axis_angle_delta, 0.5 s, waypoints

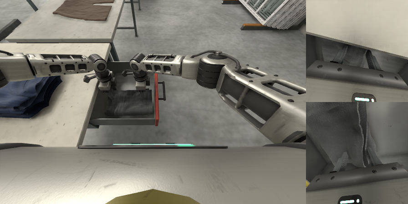R 442 60 713, -9 0 -100, 100 0 -9, 58. L 440 238 711, -9 0 -100, 100 1 -9, 57. Base. Head 0 62. Camera 104 0 1229, 47 0 -88, 0 -100 0

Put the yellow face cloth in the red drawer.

right position: -0.4 -0.2 4.2; rotation: -0.02 1.00 -0.01 1.7
left position: -0.3 -0.1 4.2; rotation: 0.00 1.00 0.01 1.4
head: -0.3 -0.1
